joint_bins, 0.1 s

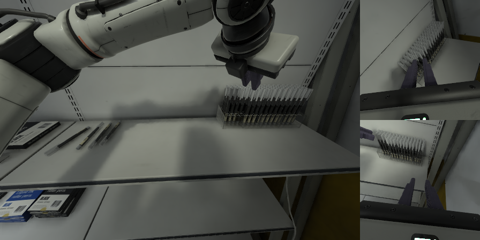R joints 110 83 -48 105 104 -101 11, 405 -405 1313, 70 23 -67, 31 -95 0, 30. L joints 119 12 -81 92 73 -73 47, 542 -98 1282, 73 -38 -57, -57 -80 -19, 17. Torso joints 374. Base. Head 13 31. Camera 158 20 1367, 83 20 -51, 23 -97 0

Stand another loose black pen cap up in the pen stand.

128 128 128 128 128 128 128 59 124 147 135 140 141 131 91 47 128 128 128 128 128 128
